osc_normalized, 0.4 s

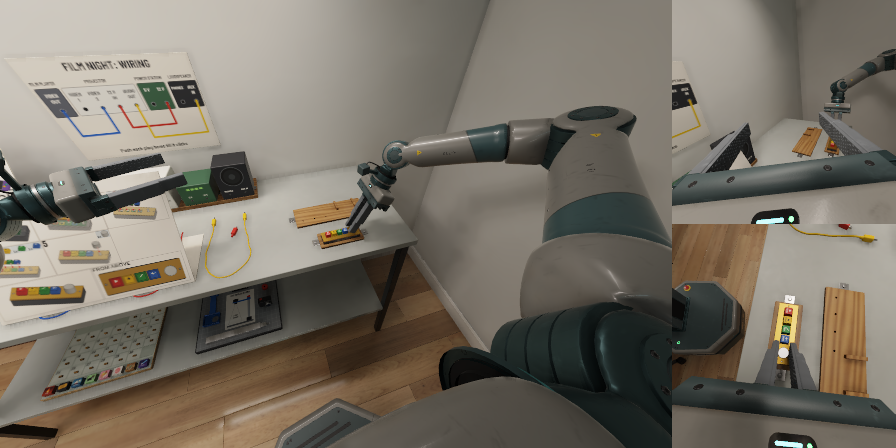R 571 -312 43, 7 46 -89, 99 -16 0, 19. L 679 101 299, 35 -93 -7, -93 -36 3, 128. Camera 127 -37 549, 65 -32 -69, -44 -90 0

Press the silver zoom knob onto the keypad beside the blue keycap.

[0.005, 0.005, 0.036, 0.005, -0.003, -0.001, 0.48, 0.000, 0.000, 0.000, 0.000, 0.000, 0.000, -1.00]
